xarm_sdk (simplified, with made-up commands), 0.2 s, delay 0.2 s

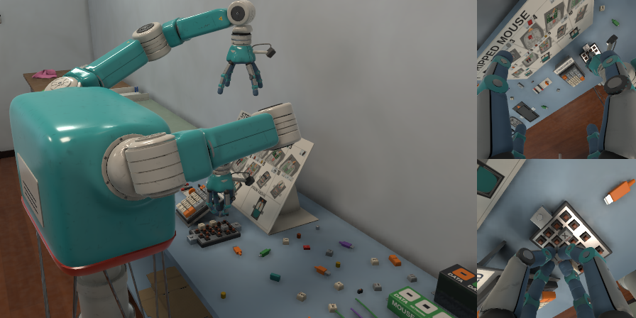R 379 34 71, 1 0 -100, -100 9 -1, 10, tips 0 -11 124, 12 0 123, 0 13 124, -12 0 124. L 513 127 406, 0 0 -100, 0 -100 0, 126, tips 0 73 123, 73 0 123, 0 -73 123, -73 0 123. Base. Camera -262 -961 702, 54 76 -37, 82 -57 1
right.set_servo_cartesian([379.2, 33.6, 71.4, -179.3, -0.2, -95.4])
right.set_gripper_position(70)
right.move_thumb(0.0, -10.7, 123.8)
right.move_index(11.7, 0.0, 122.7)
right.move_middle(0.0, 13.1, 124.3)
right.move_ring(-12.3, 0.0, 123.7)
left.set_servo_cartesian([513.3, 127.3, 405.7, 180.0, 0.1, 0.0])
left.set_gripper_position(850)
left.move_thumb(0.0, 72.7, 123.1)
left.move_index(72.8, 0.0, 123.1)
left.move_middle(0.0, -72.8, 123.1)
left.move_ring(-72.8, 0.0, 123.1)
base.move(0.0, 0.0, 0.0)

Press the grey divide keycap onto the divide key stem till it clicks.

right.set_servo_cartesian([380.7, 31.0, 47.1, -179.3, -0.2, -95.4])
right.set_gripper_position(0)
right.move_thumb(0.0, -1.9, 119.2)
right.move_index(3.1, 0.0, 118.0)
right.move_middle(-1.0, 0.1, 117.3)
right.move_ring(-0.3, 0.0, 117.7)
left.set_servo_cartesian([513.3, 127.4, 405.6, 180.0, 0.1, 0.0])
base.move(0.2, 0.0, 0.0)
